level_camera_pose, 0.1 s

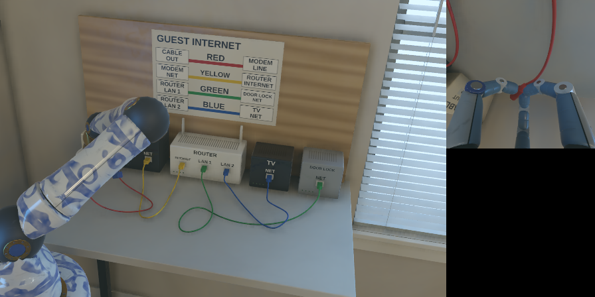R -380 782 1220, -32 90 29, -77 -6 -64, 7, tips 0 -13 131, 9 8 131, -3 9 130. Base. Camera 848, 2 47 88, 100 -4 0
R405695555468590529423494436007t500500500i500500500m500500500 B500500500

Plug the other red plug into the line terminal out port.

R400698569478588543409497459000t500516489i483487483m513485483
